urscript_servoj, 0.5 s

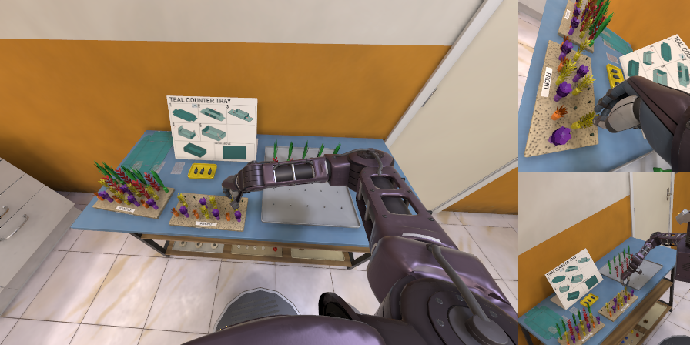R joints 71 34 -95 111 41 -55 51, 467 7 120, 0 0 -100, 77 64 0, 3, tips 13 32 105, 20 48 105, 5 48 105, -9 34 56, -18 33 50. Torso joints 730. Base. Head -12 50. Camera 127 -17 647, 63 -13 -77, -20 -98 0
servoj([1.2357, 0.5909, -1.6644, 1.9379, 0.7092, -0.9574, 0.8919])
rq_move(244)
set_thumb([0.013, 0.032, 0.105])
set_index([0.020, 0.048, 0.105])
set_middle([0.005, 0.048, 0.105])
set_ring([-0.009, 0.034, 0.056])
set_little([-0.018, 0.033, 0.050])
set_torso([0.730])
set_base([0.000, 0.000, 0.0000])
set_head([-0.2029, 0.8720])

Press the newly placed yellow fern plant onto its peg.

servoj([1.1885, 0.5788, -1.6746, 1.8892, 0.6661, -0.9189, 0.8858])
rq_move(248)
set_index([0.020, 0.047, 0.105])
set_middle([0.005, 0.047, 0.105])
